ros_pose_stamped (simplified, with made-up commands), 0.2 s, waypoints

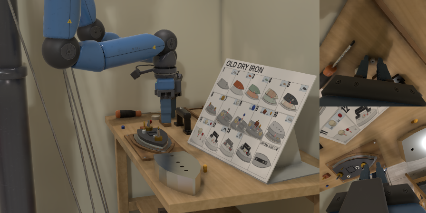R 330 -129 916, 0 1 -100, -24 -97 -1, 22. L 459 307 817, 0 0 -100, 54 -84 0, 27. Base. Camera -77 -1615 1296, 25 94 -22, 97 -26 -3
right_pose: {position: {x: 0.3302, y: -0.1290, z: 0.9157}, orientation: {x: -0.992, y: 0.123, z: 0.000, w: 0.005}}
right_gripper: {position: 0.0218}
left_pose: {position: {x: 0.4592, y: 0.3067, z: 0.8166}, orientation: {x: 0.959, y: 0.283, z: -0.001, w: 0.000}}
left_gripper: {position: 0.0265}
base: {forward: 0.0000, left: 0.0000, turn_left: 0.000}

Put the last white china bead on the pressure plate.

right_pose: {position: {x: 0.3444, y: -0.1835, z: 0.9151}, orientation: {x: -0.988, y: 0.157, z: 0.000, w: 0.000}}
right_gripper: {position: 0.0246}
left_pose: {position: {x: 0.4591, y: 0.3070, z: 0.8164}, orientation: {x: 0.959, y: 0.283, z: 0.000, w: 0.000}}
left_gripper: {position: 0.0000}
base: {forward: 0.0001, left: 0.0001, turn_left: 0.000}
